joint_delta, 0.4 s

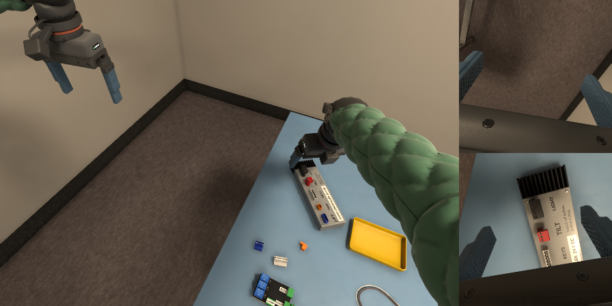R joints -42 126 19 85 128 -52 -20, 846 -619 100, 24 12 -96, 41 -91 -2, 96. L joints 110 17 -86 93 -71 98 -102, 713 -112 313, 0 0 -100, 0 100 0, 110. Torso joints 517. Camera 344 -508 637, 65 16 -74, 26 -97 2

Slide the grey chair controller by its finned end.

R424516546446516527457500 L500500501501500500501500
